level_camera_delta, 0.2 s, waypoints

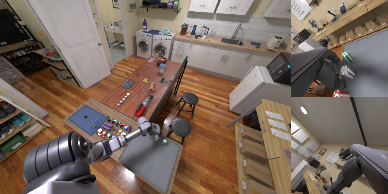R 263 569 -213, 76 47 45, 41 -88 24, 96, tips 15 -12 123, 26 105 124, 5 106 125, -16 106 122, -40 102 103. L 87 883 332, 0 100 -1, -100 0 4, 47, tips 15 -16 124, 23 -78 125, 5 -78 125, -11 -40 66, -27 -38 59. Base. Head 59 48. Camera 998, 0 75 67, 100 0 0

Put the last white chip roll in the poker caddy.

R500500500500500500500t500500500i500500500r500500500 L521516498501494500501t500501500i501500500m500500500r500500500l500500500 B500500500 E499500
